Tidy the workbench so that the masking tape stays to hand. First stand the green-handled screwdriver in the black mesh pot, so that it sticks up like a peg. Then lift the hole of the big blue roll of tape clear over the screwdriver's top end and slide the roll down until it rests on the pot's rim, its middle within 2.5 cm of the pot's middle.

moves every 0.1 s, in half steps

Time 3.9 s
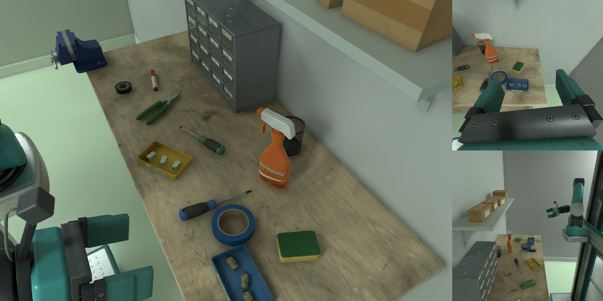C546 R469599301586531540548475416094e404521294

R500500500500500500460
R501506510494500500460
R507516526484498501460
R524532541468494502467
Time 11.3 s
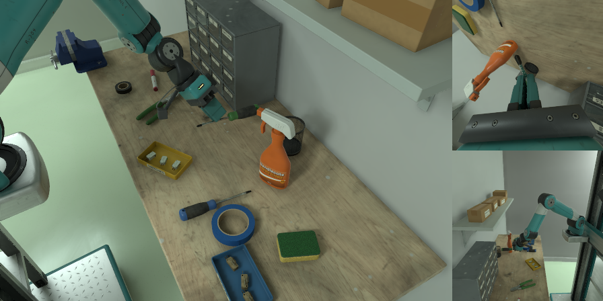C546 R492645420562575476454559566004e432542410

R544462502452434508500
R546464504452436506500
R548462504450438503500
R548462502448438503500
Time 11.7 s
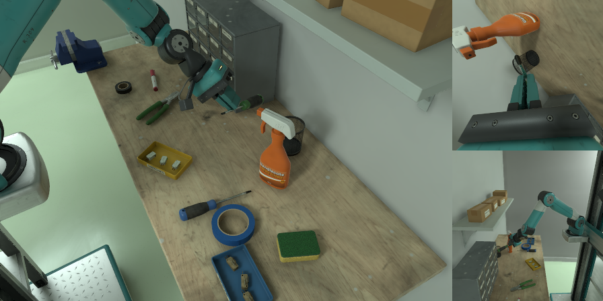C546 R502637420569570481431571513004e434539406

R550466503446438501500
R552468503446440501500
R552470503446442499500
R554470503442442499500
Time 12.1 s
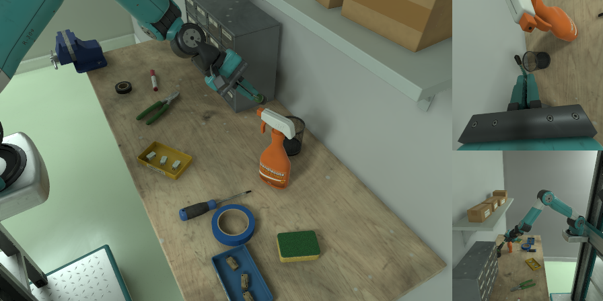C546 R513629421575565487437563454004e437538403

R556474503442444499500
R560476503440444497500
R562478503440446495500
R562482501440448495500
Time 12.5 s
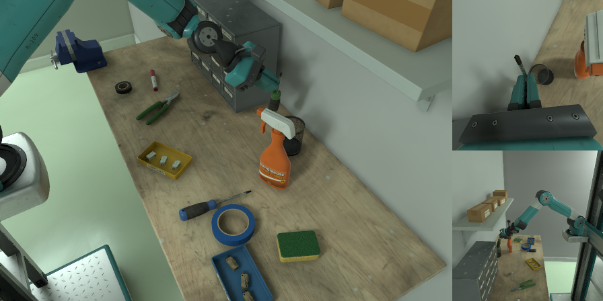C546 R525624422581558491466534413004e442540400

R564486501440452495500
R550492501454464496500
R534496502470476496500
R518498501486488497500
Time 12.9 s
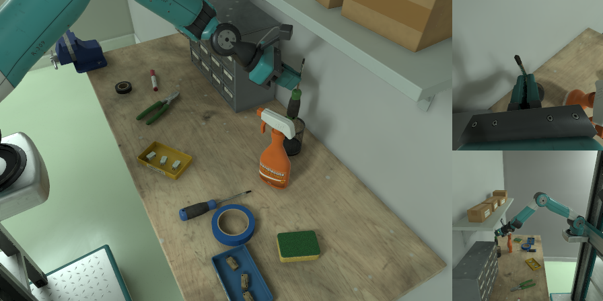C546 R537622422584553495493502400004e447543398

hold
hold
R498498500500500500500
R498502500
R498518500498500498500
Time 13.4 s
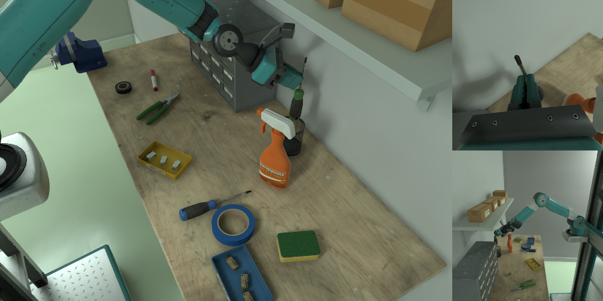C546 R537623422585553495495500400004e447544398

R498540498498500496500
R498564498500500496500
R500582498500500496500
R500586500
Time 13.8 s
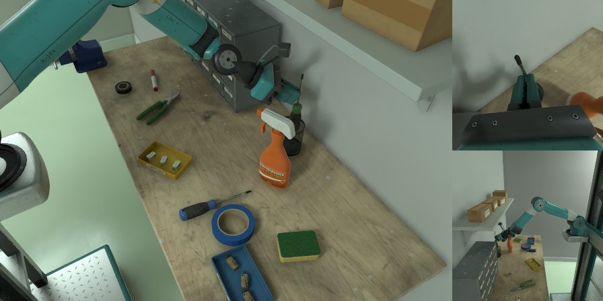C546 R537635421586551495494500400004e451553402

R498578500
R498556500
R500536500
R500514500
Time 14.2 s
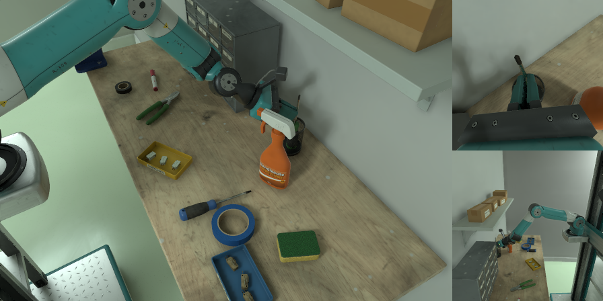C546 R537648421586550495495500400004e453563404

hold
R498500500
hold
R500502500500500502518
hold
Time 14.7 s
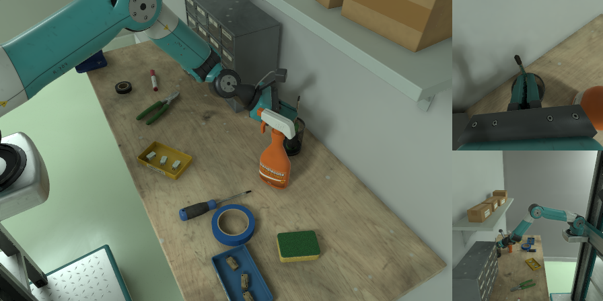C546 R537649421586550495495500400012e453564404

R500500500500500500500
hold
R496498500500500500520
R484492501
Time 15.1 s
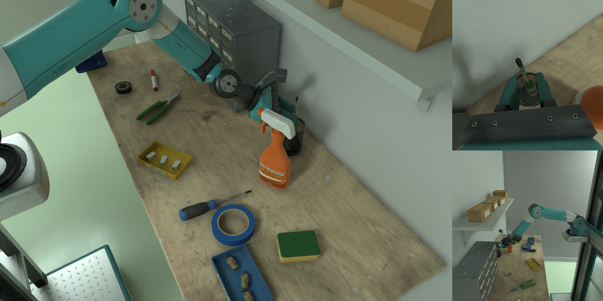C546 R537649421586550495495500400042e453564404

R466486502
R444480503
R424478502500502502500
R406486497502506506500
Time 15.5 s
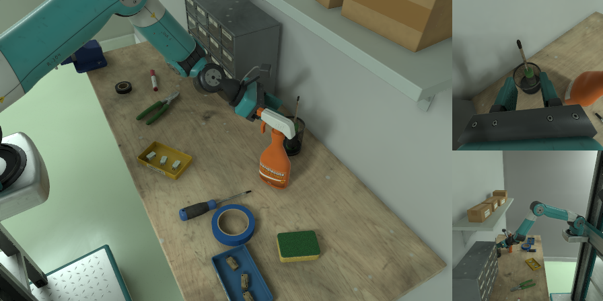C546 R525645422586551495494500400042e447557407

R399498487502510508500
R400510467501514510500
R407518447501516512500
R426524424501516512500
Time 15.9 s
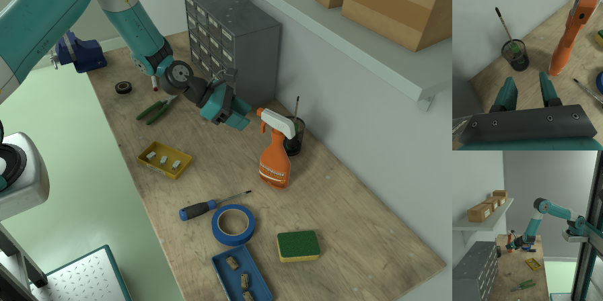C546 R505646415582557489486501401042e438550411

R447528407501514510500
R471530396502514508500
R487530395500512506500
R502532392500508506500
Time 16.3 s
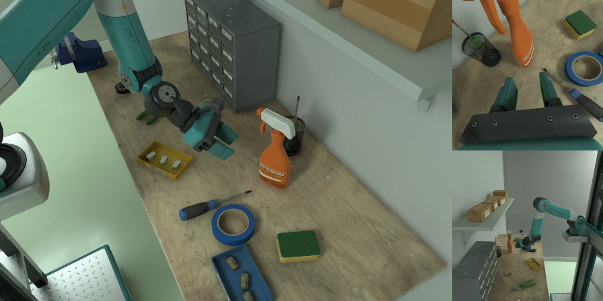C546 R497652394577562482476500403042e443550407

R511528394500506506500
R515526403500506504500
R514522415500506502500
R511518436500504502500
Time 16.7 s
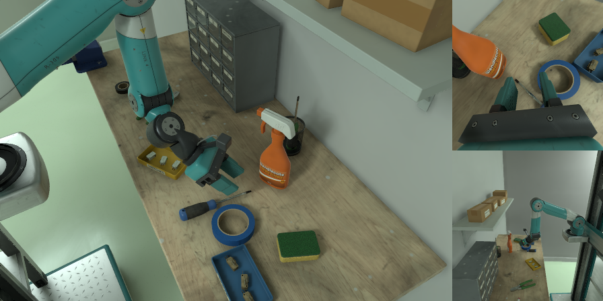C546 R500658373574564478472500404042e456554396

R508510462500502502500
R503504482
hold
hold
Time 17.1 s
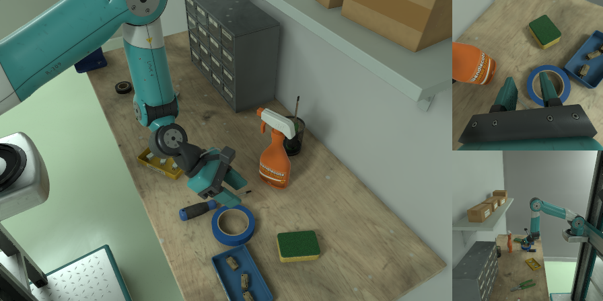C546 R501660368573565478471500404042e459555392

hold
R508516498502502502500
R514532495
R514546495
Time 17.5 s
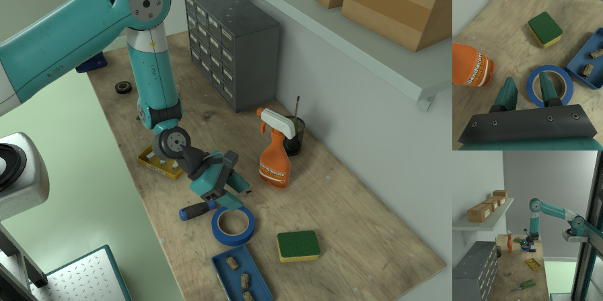C546 R502663367572565478470500405042e461558391

R508548498502500502500
R504540498
R502528498
R500514500
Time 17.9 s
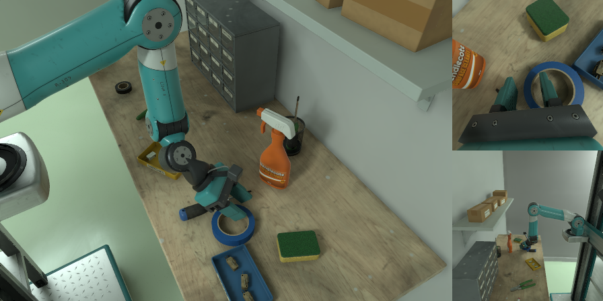C546 R504672367572566478470501405042e464566391

hold
hold
R500500500500500500460
R500500500500500500460
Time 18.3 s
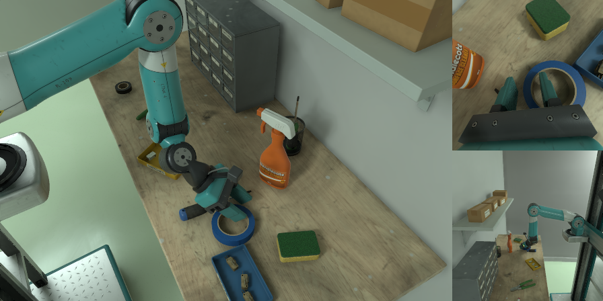C546 R504672367572566478470501405030e464566391

R500500500500500500460
hold
hold
hold
R500482500
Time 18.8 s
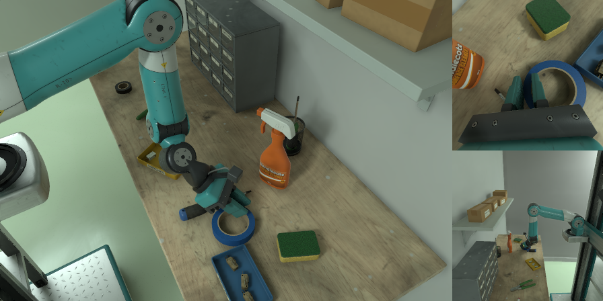C546 R504672367572566478470501405017e464566391

R498462504
R491440520500498500500
R484432539500494502500
R473432563500490502500
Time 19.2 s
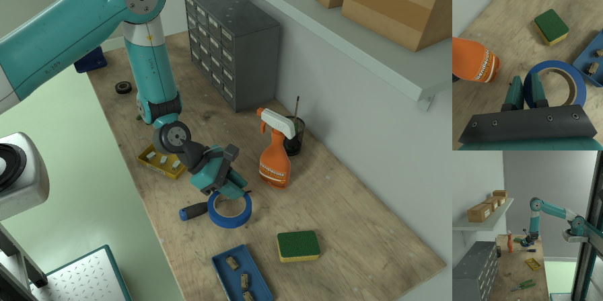C546 R501659373572567480473501404017e459554392

R466442578500488502500
R461444590500488502500
R461448588500488502500
R463446590500488502500
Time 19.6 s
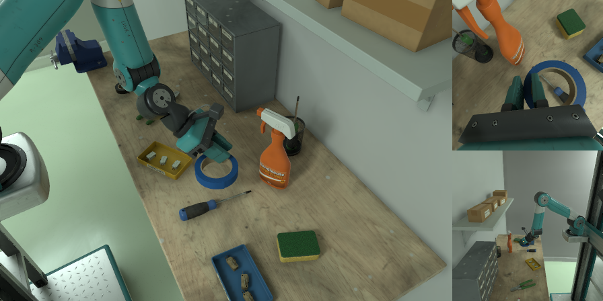C546 R493647392572568487482500402017e444542400

R467444590500486502500
R475444591500484500500
R487444593500484500500
R507444592500484500500
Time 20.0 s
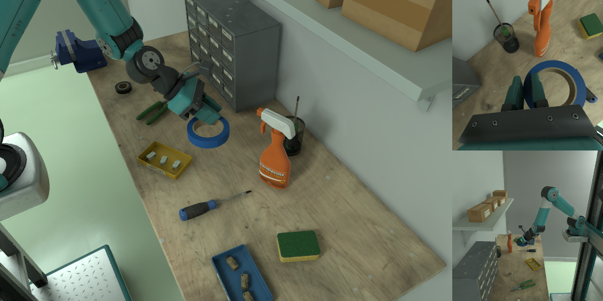C546 R489635411573568495493500400017e430532403

R530446588500482500500
R556452579502480500500
R577462562502482500500
R594470547500484498500
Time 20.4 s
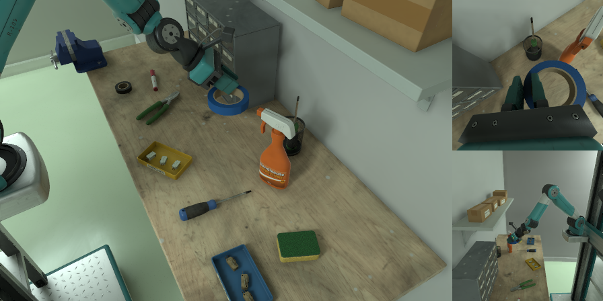C546 R502626427573568505506500400017e430529399

R602478533500486498500
R607486522500488498500
R607490514502488498500
R600494509502490498500
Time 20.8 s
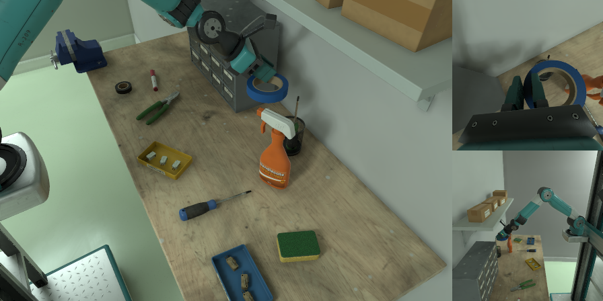C546 R524622432573567512516501401017e441534396

R592494507500492496500
R566496505500494498500
R542498500500496498500
R520500499
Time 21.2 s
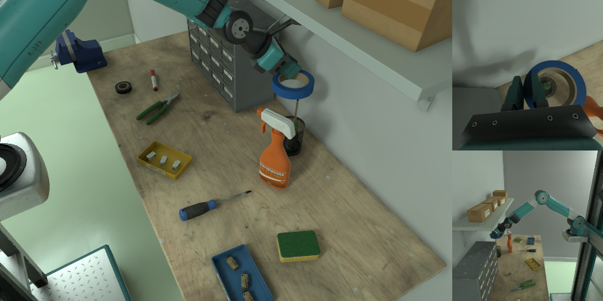C546 R537622433573566515520500402017e448540394

hold
R500500500500500500500
hold
R500504500
R500518498
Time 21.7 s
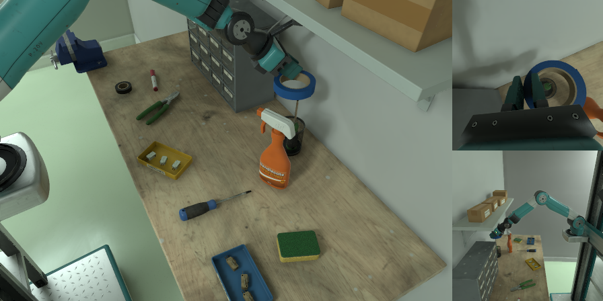C546 R537622433573566515520500402017e449541394

R502534498502500500500
R502552498
R504566498
R504572498500500498500
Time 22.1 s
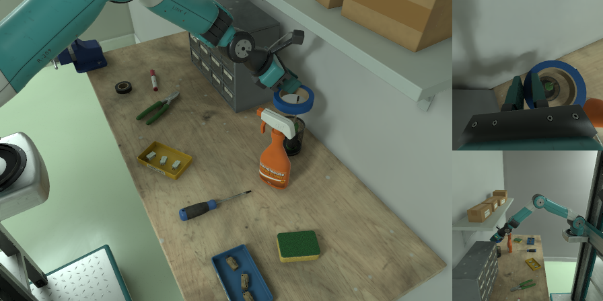C546 R538635433573566516520501402017e452547396

R504572498
R504566500
R504562500
R500546500
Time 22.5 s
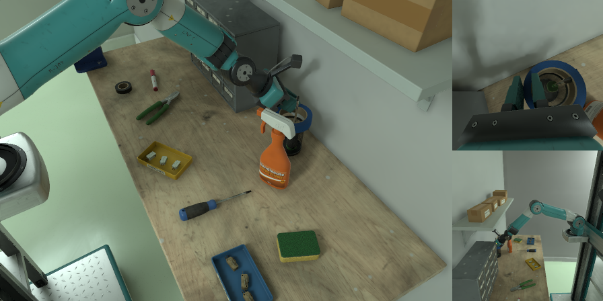C546 R538649433574566516520501402017e456558398

R500524500
R500510500
hold
hold
R498500500500500500513
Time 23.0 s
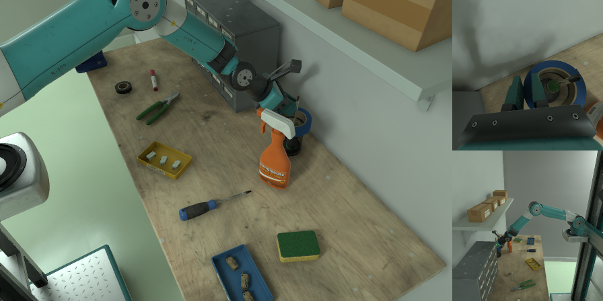C546 R538651433574566516520501402017e457561399

hold
R500500500
hold
R496492498
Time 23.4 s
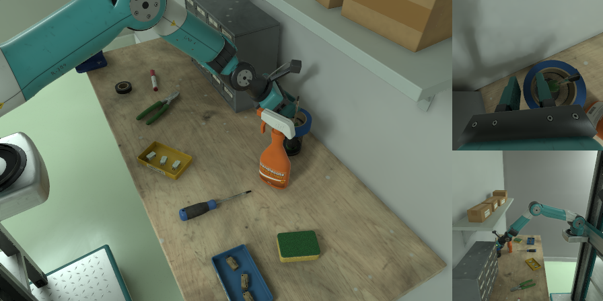C546 R538651433574566516520501402030e457561399

R488478497
R472460495
R448448491
R433444487
